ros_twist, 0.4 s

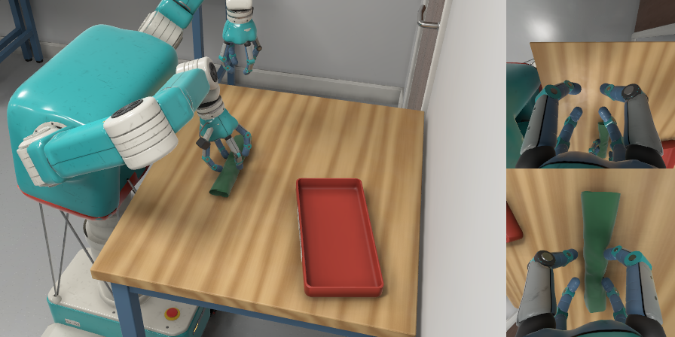R 379 -57 30, 33 2 -95, -71 67 -23, 54, tips 0 -33 123, 34 0 123, 0 34 123, -33 0 123. L 310 211 110, 1 0 -100, 66 75 1, 41, tips 0 27 123, 27 0 123, 0 -27 123, -27 0 123. Camera 730 -1033 856, -23 74 -64, 95 30 1

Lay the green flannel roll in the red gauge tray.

right_twist: {linear: {x: 0.003, y: 0.000, z: -0.017}, angular: {x: -0.05, y: 0.72, z: -0.01}}
right_gripper: {position: 0.054}
right_thumb: {thumb_x: 0.000, thumb_y: 0.000, thumb_z: 0.000}
right_index: {index_x: 0.000, index_y: 0.000, index_z: 0.000}
right_middle: {middle_x: 0.000, middle_y: 0.000, middle_z: 0.000}
right_ring: {ring_x: 0.000, ring_y: 0.000, ring_z: 0.000}
left_twist: {linear: {x: 0.000, y: 0.000, z: 0.000}, angular: {x: 0.00, y: 0.00, z: 0.00}}
left_gripper: {position: 0.040}
left_thumb: {thumb_x: 0.000, thumb_y: 0.000, thumb_z: 0.000}
left_index: {index_x: 0.000, index_y: 0.000, index_z: 0.000}
left_middle: {middle_x: 0.000, middle_y: 0.000, middle_z: 0.000}
left_ring: {ring_x: 0.000, ring_y: 0.000, ring_z: 0.000}
